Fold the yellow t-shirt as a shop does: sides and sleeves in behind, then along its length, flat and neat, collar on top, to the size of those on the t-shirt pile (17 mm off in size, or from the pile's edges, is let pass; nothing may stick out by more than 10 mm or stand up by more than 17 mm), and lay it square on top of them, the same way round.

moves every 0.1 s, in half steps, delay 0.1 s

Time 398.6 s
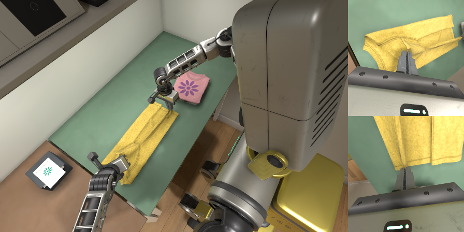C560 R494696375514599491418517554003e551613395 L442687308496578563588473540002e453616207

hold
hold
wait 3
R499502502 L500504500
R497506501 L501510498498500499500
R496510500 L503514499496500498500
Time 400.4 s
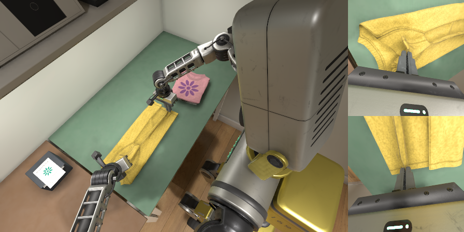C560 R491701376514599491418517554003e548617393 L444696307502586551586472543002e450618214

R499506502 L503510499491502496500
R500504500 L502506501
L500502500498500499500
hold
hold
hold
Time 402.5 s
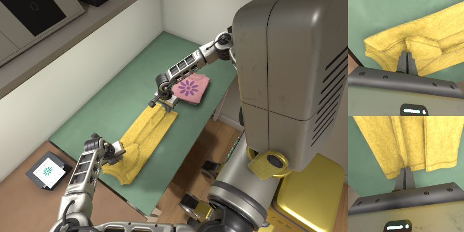C560 R490704377504600497417505555003e550616395 L436701313510598515587485547002e446617241

hold
R497500501502500501510 L496500498497500501510
R496500505 L495500498494500504511
R494502504501500503500 L493500497493500506500
R494502504501500503507 L495502498493500506506
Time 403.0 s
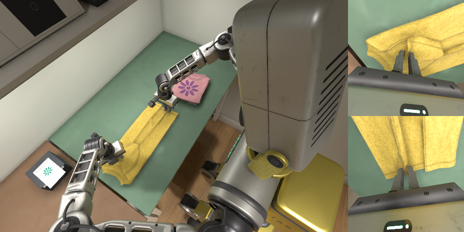C560 R489704377503600498417504555013e550616394 L435702312507599511587488547013e446616242

R494500504503500503500 L495502498494500504500
R494500504503500503507 L493500497494500504507
R494500504503500503500 L494500495493500506500
R494500504501500503500 L493500497493500506500
R490500507 L489500495494500504500
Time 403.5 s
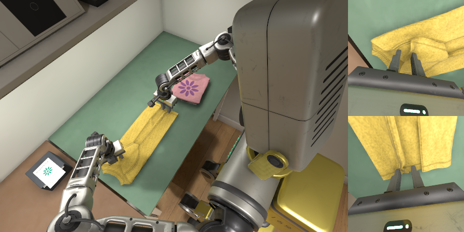C560 R488704378500600500416500555027e550616394 L434702311503600505588495548026e446615245

R487500509 L484500491495500502500
R485498509 L484500491495500502500
R485498509 L484500491
R485498509 L483500490497500503500
R488496508 L484498491497500503500
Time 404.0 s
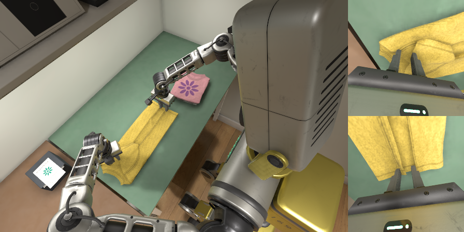C560 R484703381500600500416500555027e548617393 L429702309501600501588499548026e446615246

R494482504e498484499 L491484496497506501500
R502466496 L496468500499512502503
R505458494 L498458504500514500500
R508460493500500500503 L498458504500514500500
R507458494 L500460504500514500500
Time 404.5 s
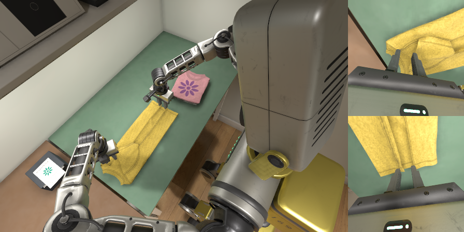C560 R484695380500600500416500555030e549612394 L428694309500600500592500539029e446611245

R507458494 L501460503500514500500
R505458494 L501460503500514500500
R505462494 L499462502500512500500
R504476495 L499476502500508500500
hold
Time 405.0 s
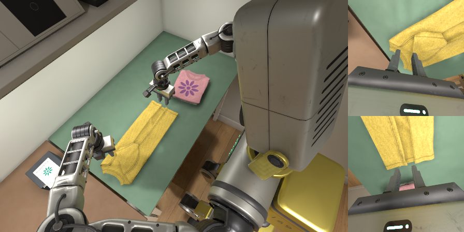C560 R486685379500600500416500555030e552607395 L428684309500600500596500529029e446607243

hold
hold
B495500500
B484500500
B469500500
B455500500
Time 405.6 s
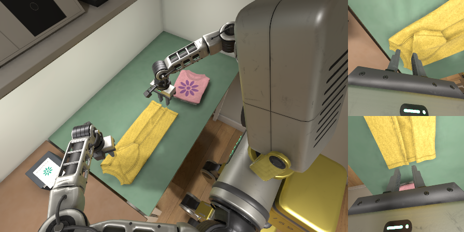C560 R489686376500600500416500555030e557607391 L431685307500600500596500529029e452607239

B446500500
B445500500
B450500500
B461500500
B476500500
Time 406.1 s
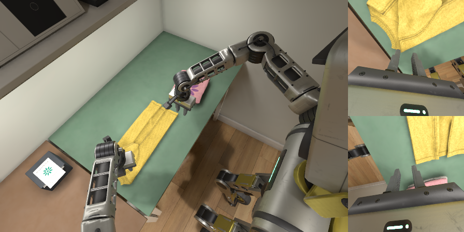C560 R510685361500600500416500555030e576607378 L452684292500600500596500529029e470607226

B491500499
R497502503500500500500 B500500493
R497502501 B502500483
B501500472
R502500501 B500500462
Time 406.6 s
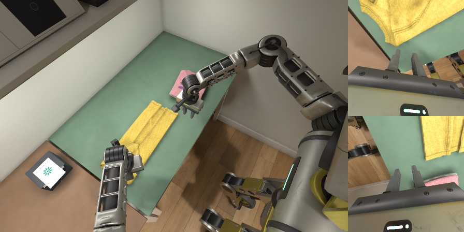C560 R518685360500600500418500558030e586607375 L458684293500600500597500525029e474607228

L501500503 B500500453
R502500501 B500500444
R502500501 B499500436
R502500501 L502500501 B499500430
R502500501 B500500426
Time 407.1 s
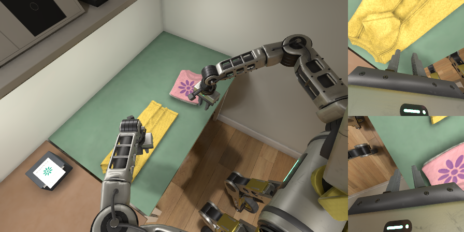C560 R541685373500600500432500573030e613607373 L468684320500600500600500505029e471607254

B500500423
B500500421
B500500420
B500500421
B500500424
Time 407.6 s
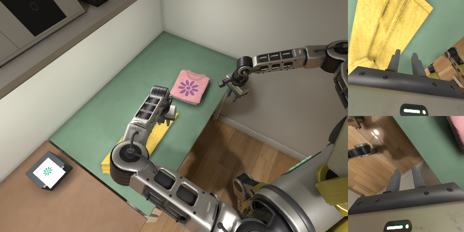C560 R578685383500600500456500590030e646607362 L493684353500600500597500476029e476607290

B500500428
B500500433
B500500440
B500500448
B500500456
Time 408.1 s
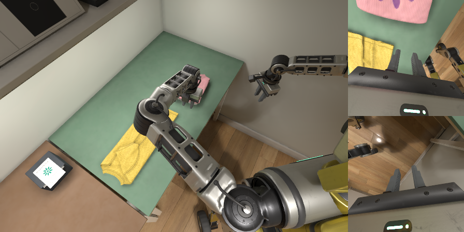C560 R608685383500600500478500598030e667607349 L518684373500600500589500454029e485607313

R498500499 B500500465
L498500499 B500500476
B500500487
R497500501 L496500498 B503500499
R497500501 B512500512
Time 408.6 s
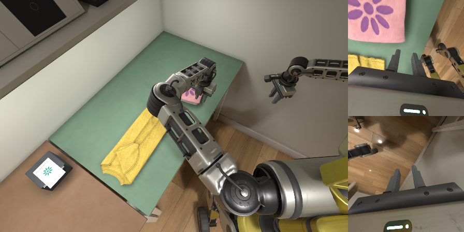C560 R622685380500600500489500599030e676607340 L532684381500600500583500444029e492607325

B525501526
R498502504 B538501539
R497502503 L497502503 B549502549
B557503556
B562503561
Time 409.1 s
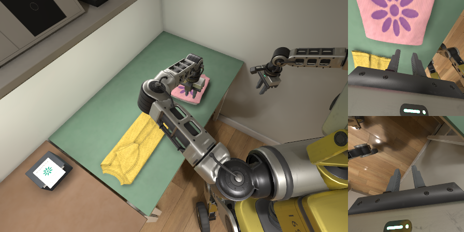C560 R606685398500600500479499598030e665607363 L517684388500600501589500453029e483607328

L498502499 B562503562
B558503558
B551503551
B541502542
B529501531
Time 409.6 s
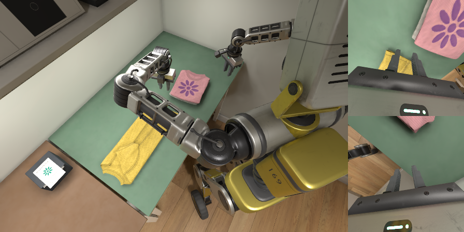C560 R569686429500600500458500591030e634607408 L483684400500600500597500474029e464607334

L503498499 B516501517
R504498500 L504498502
hold
L503498499
hold
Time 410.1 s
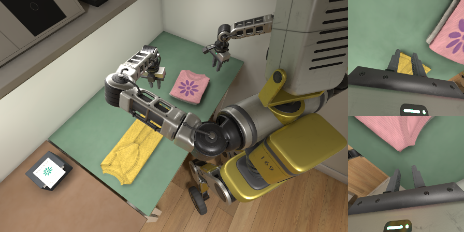C560 R558685435500600500453500588030e624607418 L475684402500600500598500480029e459607335

R498500499
hold
hold
hold
R493500492500492500500 L500500500500496500500
R487498485499486502500 L499498497499492502500
